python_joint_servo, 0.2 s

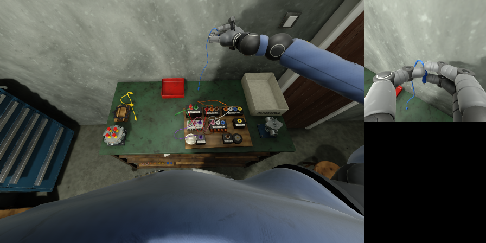R joints 57 59 -65 122 -17 -44 166, 876 -192 1308, 89 32 -32, 38 -91 15, 0, tips 0 -11 159, 15 7 159, -15 13 161. Torso joints 943. Base. Head 0 62. Camera 121 -9 1739, 47 0 -88, 0 -100 -1
arm.servo_j([0.988, 1.024, -1.129, 2.135, -0.290, -0.762, 2.895])
arm.gripper.move(0.000)
arm.move_thumb(0.000, -0.011, 0.159)
arm.move_index(0.015, 0.007, 0.159)
arm.move_middle(-0.015, 0.013, 0.161)
torso.move(0.943)
base.move(0.000, 0.000, 0.000)
head.move(0.000, 1.082)

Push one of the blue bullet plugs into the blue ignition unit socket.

arm.servo_j([0.901, 1.008, -1.132, 2.139, -0.087, -0.758, 2.834])
arm.move_thumb(0.000, 0.001, 0.151)
arm.move_index(0.015, 0.000, 0.155)
arm.move_middle(-0.015, 0.001, 0.155)
